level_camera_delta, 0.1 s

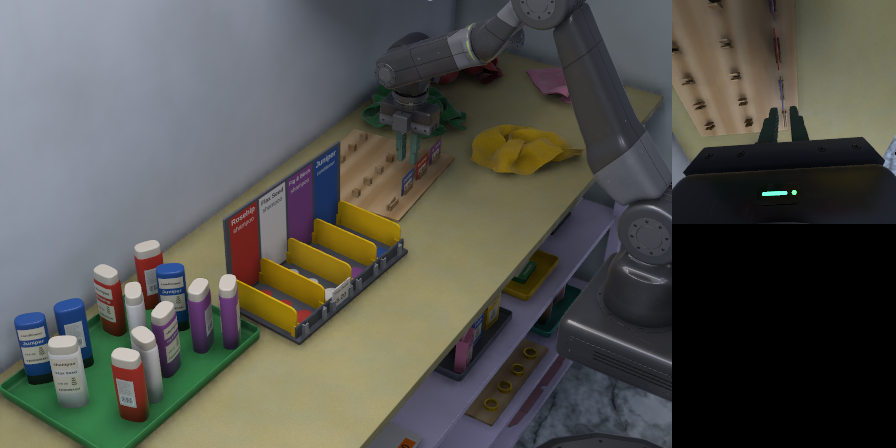R 148 1112 1806, 0 100 -1, 87 -1 -49, 16. Base. Camera 1212, 0 58 82, 100 0 0

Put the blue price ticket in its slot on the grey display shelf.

R504515512500500500500 B500500500
